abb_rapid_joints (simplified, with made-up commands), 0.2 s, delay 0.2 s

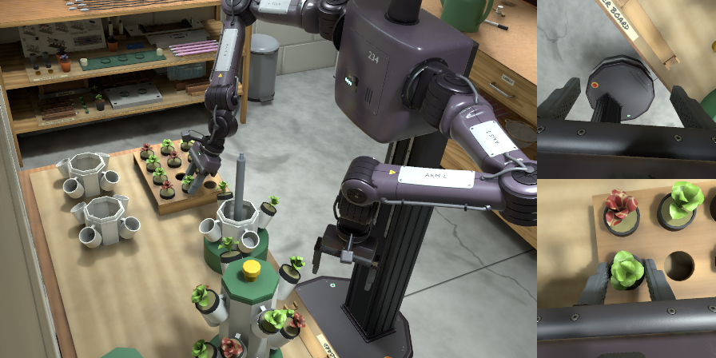R joints 78 58 -122 107 -26 -36 -55, 479 -255 70, 48 -1 -88, -2 -100 0, 43. L joints 95 80 -112 130 -76 -10 3, 324 304 189, 0 0 -100, 69 -72 0, 110. Torso joints 845. Base. Camera 926 983 1138, -39 -68 -62, -89 44 8
T_ROB_R: MoveAbsJ [77.9,57.8,-121.9,107.1,-26.1,-36.5,-55.2], v10, fine, tool0;
T_ROB_R: g_MoveTo 42.9;
T_ROB_L: MoveAbsJ [95.0,79.5,-112.3,129.9,-75.7,-10.5,2.8], v10, fine, tool0;
T_ROB_L: g_MoveTo 109.7;
Set_torso [844.8];
Set_base [0.0,0.0,0.0];

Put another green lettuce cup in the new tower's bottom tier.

T_ROB_R: MoveAbsJ [82.2,61.8,-118.8,112.8,-34.4,-36.4,-52.1], v200, fine, tool0;
T_ROB_R: g_MoveTo 37.0;
T_ROB_L: MoveAbsJ [95.0,79.6,-112.3,130.0,-75.7,-10.5,2.8], v10, fine, tool0;
Set_base [0.0,0.1,0.0];
